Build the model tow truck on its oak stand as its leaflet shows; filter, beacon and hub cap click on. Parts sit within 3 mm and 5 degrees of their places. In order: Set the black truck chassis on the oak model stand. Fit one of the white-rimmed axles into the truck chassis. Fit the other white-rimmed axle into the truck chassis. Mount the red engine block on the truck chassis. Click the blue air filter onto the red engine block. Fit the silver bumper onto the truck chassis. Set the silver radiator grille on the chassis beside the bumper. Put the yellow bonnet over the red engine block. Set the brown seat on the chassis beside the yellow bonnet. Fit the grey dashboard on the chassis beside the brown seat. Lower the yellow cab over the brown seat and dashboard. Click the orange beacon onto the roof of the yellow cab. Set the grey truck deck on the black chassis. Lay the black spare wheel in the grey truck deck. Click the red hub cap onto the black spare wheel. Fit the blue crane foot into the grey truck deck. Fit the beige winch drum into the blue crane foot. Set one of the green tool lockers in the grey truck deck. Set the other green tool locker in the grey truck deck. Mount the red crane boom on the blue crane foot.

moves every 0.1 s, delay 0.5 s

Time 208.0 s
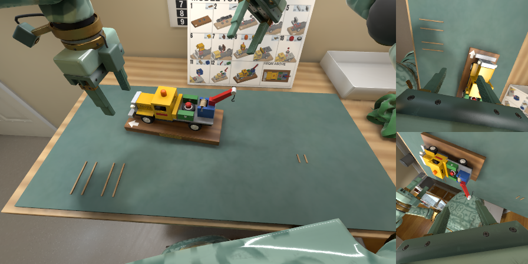C555 R524549348460563434580559508060e573520317 L454566319500600499518501598070e394514278 E490555

hold
hold
hold
hold
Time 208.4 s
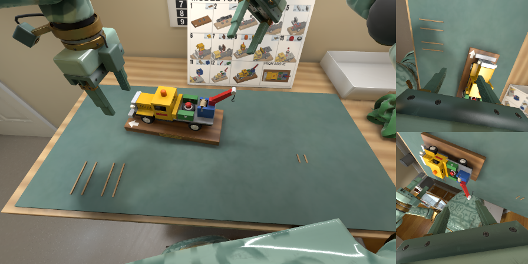C555 R524549348460563434580559508060e573520317 L454566319500600499518501598070e394514278 E490555

done
